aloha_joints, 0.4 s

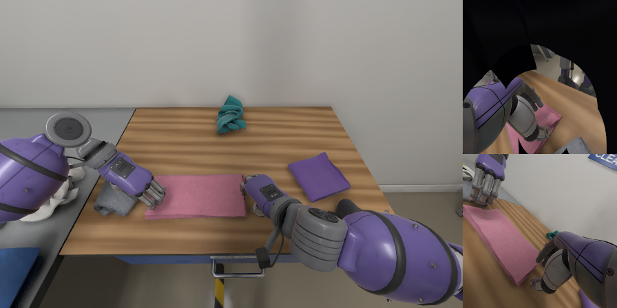R joints 54 48 -70 140 -3 -69 61, 383 -50 854, 26 11 -96, 87 40 28, 31, tips 15 24 124, 21 70 125, 4 70 125, -12 71 122. L joints 50 52 -25 106 94 -96 -77, 380 225 861, 0 0 -100, 37 93 0, 40, tips 15 -19 124, 21 -75 125, 4 -75 125, -12 -75 122. Torso joints 424. Base. Head 0 50. Camera 166 0 1301, 64 0 -77, 0 -100 0
[0.872, 0.908, -0.439, 1.848, 1.644, -1.668, -1.353, 0.42, 0.015, -0.019, 0.124, 0.021, -0.075, 0.125, 0.004, -0.075, 0.125, -0.012, -0.075, 0.122, 0.941, 0.844, -1.221, 2.444, -0.060, -1.211, 1.063, 0.33, 0.015, 0.024, 0.124, 0.021, 0.070, 0.125, 0.004, 0.070, 0.125, -0.012, 0.071, 0.122, 0.424, 0.000, 0.000, 0.000, -0.001, 0.872]

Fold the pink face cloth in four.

[0.904, 0.904, -0.424, 1.872, 1.654, -1.665, -1.254, 0.42, 0.015, -0.019, 0.124, 0.021, -0.075, 0.125, 0.004, -0.075, 0.125, -0.012, -0.075, 0.122, 1.174, 0.950, -1.172, 2.388, 0.447, -1.094, 0.814, 0.33, 0.015, 0.024, 0.124, 0.021, 0.070, 0.125, 0.004, 0.070, 0.125, -0.012, 0.071, 0.122, 0.425, 0.000, 0.000, 0.000, -0.002, 0.868]
